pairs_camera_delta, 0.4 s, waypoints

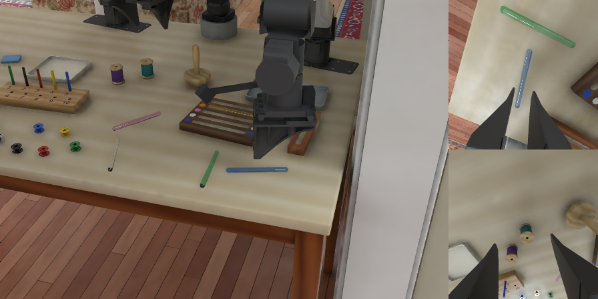R -168 -292 1278, 3 88 48, 90 18 -39, 75. L 57 -1 964, 2 86 50, 1 -50 86, 25. Camera 1366, -2 -83 -56

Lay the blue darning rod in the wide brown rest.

R: position x=+0 y=+0 z=+0 | L: position x=+0 y=+29 z=+16
